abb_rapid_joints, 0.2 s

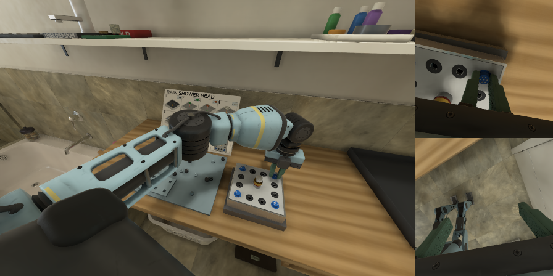R joints 30 115 17 123 -55 96 -143, 315 -386 317, 0 0 -100, 0 -100 0, 110. L joints 112 2 -97 51 95 -85 62, 607 22 85, 0 0 -100, 22 -98 0, 16. Torso joints 448. Base. Head 32 36. Camera 164 47 517, 69 43 -59, 53 -85 0
T_ROB_R: MoveAbsJ [29.9,115.0,17.1,123.2,-55.1,96.1,-142.9], vmax, fine, tool0;
T_ROB_R: g_MoveTo 110.0;
T_ROB_L: MoveAbsJ [111.8,1.8,-97.3,50.8,94.9,-84.5,61.6], vmax, fine, tool0;
T_ROB_L: g_MoveTo 16.4;
Set_torso [447.7];
Set_base [0.0,0.0,0.0];
Set_head [32.0,35.9];

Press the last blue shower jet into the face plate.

T_ROB_R: MoveAbsJ [29.9,114.9,17.0,123.3,-55.2,96.0,-142.9], vmax, fine, tool0;
T_ROB_L: MoveAbsJ [111.9,1.8,-97.2,50.9,94.9,-84.6,61.7], vmax, fine, tool0;
T_ROB_L: g_MoveTo 26.4;
Set_base [0.0,0.1,0.0];
